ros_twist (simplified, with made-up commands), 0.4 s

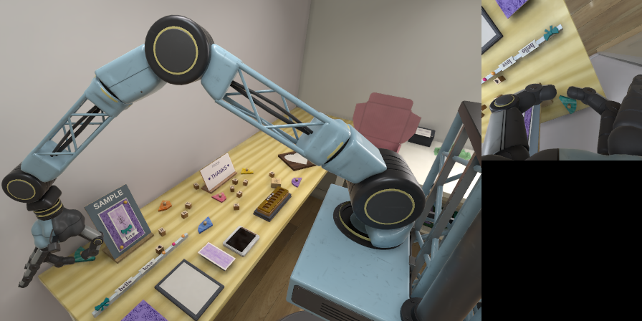R 741 330 109, -11 -5 -99, 62 77 -11, 17, tips 0 -21 158, 30 125 157, 0 19 160, -30 125 157. Camera 113 572 765, 39 -76 -52, -88 -47 3

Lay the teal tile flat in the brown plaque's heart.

twist: {linear: {x: -0.020, y: -0.014, z: -0.002}, angular: {x: -0.15, y: 0.08, z: -1.48}}
gripper: {position: 0.017}
thumb: {thumb_x: 0.000, thumb_y: 0.000, thumb_z: 0.000}
index: {index_x: 0.000, index_y: 0.000, index_z: 0.000}
middle: {middle_x: 0.000, middle_y: 0.000, middle_z: 0.000}
ring: {ring_x: 0.000, ring_y: 0.000, ring_z: 0.000}
